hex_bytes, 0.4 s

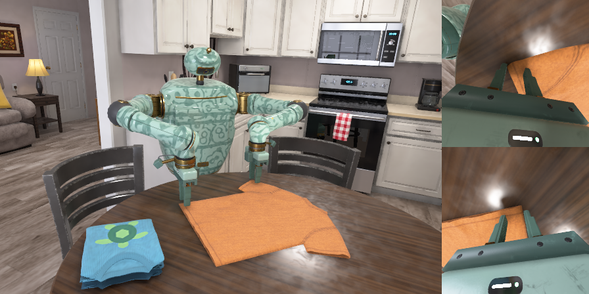R -102 480 911, 0 100 0, -41 0 91, 36. L 155 484 1122, 0 100 0, 40 0 -92, 36. Base. Camera 1419, 1 30 95, 100 -4 0

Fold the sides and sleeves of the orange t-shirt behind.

800809814800800800AC28007FD80A800800800ACA800800800
